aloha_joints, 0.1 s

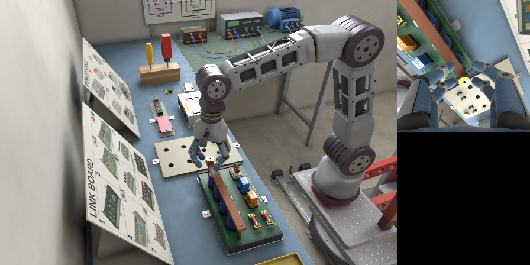R joints 4 12 95 4 71 27, 821 -15 101, 3 6 -100, 85 -53 0, 32, tips 18 -24 147, 18 24 147, -18 24 147, -18 -24 146. Torso joints 148. Base. Camera 1037 591 715, -23 -75 -62, -96 29 0
[0.062, 0.210, 1.662, 0.066, 1.241, 0.472, 0.25, 0.018, -0.024, 0.147, 0.018, 0.024, 0.147, -0.018, 0.024, 0.147, -0.018, -0.024, 0.146, 0.148, 0.000, 0.000, 0.000]

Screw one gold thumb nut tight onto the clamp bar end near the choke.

[0.065, 0.209, 1.663, 0.081, 1.277, -0.049, 0.25, 0.018, -0.024, 0.147, 0.018, 0.024, 0.147, -0.018, 0.024, 0.147, -0.018, -0.024, 0.146, 0.148, 0.000, 0.000, 0.000]
